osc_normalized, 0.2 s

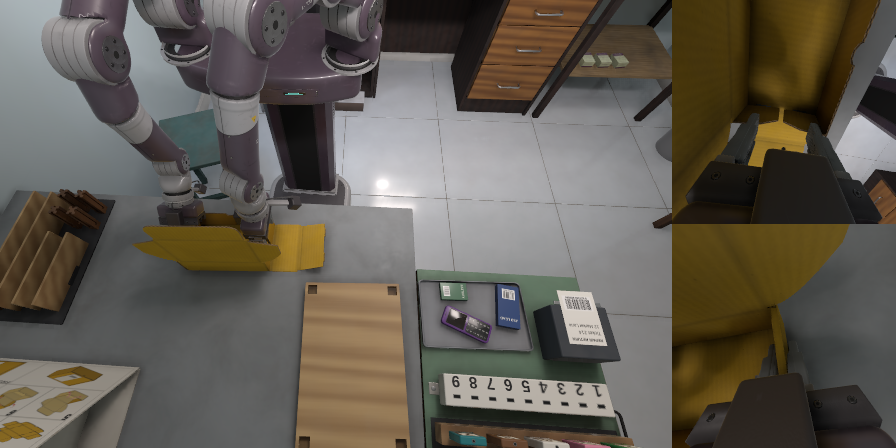R 449 -191 32, 63 5 -77, 8 -100 0, 14. L 413 13 77, 0 -2 -100, -100 -6 0, 68. Base. Camera 730 231 799, -45 -6 -89, -10 99 -1

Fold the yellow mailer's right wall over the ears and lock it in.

[0.001, 0.001, -0.033, 0.000, 0.000, 0.000, 0.77, -0.002, 0.002, 0.001, 0.000, 0.000, 0.000, -0.46, 0.000, 0.000, 0.000]
